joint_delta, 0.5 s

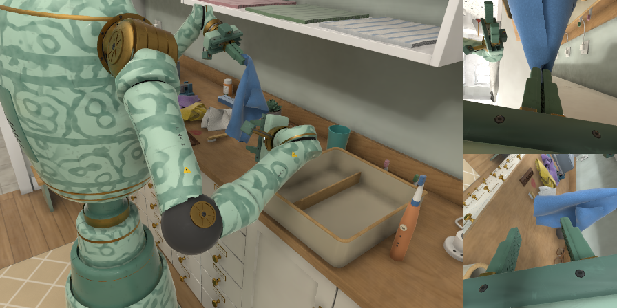R joints -17 50 13 122 -86 79 -168, 327 -233 196, 20 92 -34, 33 26 91, 53. L joints 46 15 -30 114 102 -92 -2, 435 -36 330, 10 -90 -42, 99 5 13, 2. Torso joints 389. Base. Camera -200 -851 600, 52 70 -49, 81 -58 3

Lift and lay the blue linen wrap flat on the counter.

R610603444585406473621490 L500500500500500500500501 B500500500
